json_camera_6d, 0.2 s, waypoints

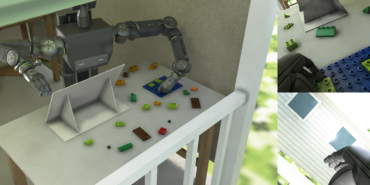R -389 4 1378, 35 92 17, 60 -8 -80, 81, tips 13 -10 103, 18 89 104, 3 90 105, -11 90 102, -24 88 86. L 142 -10 1968, -21 60 78, 73 -44 53, 17, tips 14 -19 91, 14 -58 92, 5 -38 53, -8 -36 47, -18 -35 43. Base. Camera 1077, 0 -84 -55
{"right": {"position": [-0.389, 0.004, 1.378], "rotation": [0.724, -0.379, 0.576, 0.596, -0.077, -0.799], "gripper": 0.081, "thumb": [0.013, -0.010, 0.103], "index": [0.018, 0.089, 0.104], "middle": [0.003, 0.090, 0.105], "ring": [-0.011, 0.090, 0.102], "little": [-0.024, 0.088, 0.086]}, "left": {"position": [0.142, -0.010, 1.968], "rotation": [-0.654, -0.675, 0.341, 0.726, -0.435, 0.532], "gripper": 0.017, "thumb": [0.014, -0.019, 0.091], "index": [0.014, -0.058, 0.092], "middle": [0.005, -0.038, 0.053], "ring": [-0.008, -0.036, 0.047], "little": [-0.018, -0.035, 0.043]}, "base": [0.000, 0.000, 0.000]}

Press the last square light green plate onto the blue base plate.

{"right": {"position": [-0.389, 0.004, 1.378], "rotation": [0.724, -0.380, 0.576, 0.595, -0.077, -0.800], "gripper": 0.081, "thumb": [0.013, -0.010, 0.103], "index": [0.018, 0.089, 0.104], "middle": [0.003, 0.090, 0.105], "ring": [-0.011, 0.090, 0.102], "little": [-0.024, 0.088, 0.086]}, "left": {"position": [0.143, -0.008, 1.969], "rotation": [-0.652, -0.676, 0.344, 0.727, -0.430, 0.535], "gripper": 0.002, "thumb": [0.014, -0.023, 0.089], "index": [0.015, -0.053, 0.091], "middle": [0.005, -0.038, 0.053], "ring": [-0.008, -0.035, 0.047], "little": [-0.018, -0.035, 0.043]}, "base": [0.000, 0.000, 0.000]}
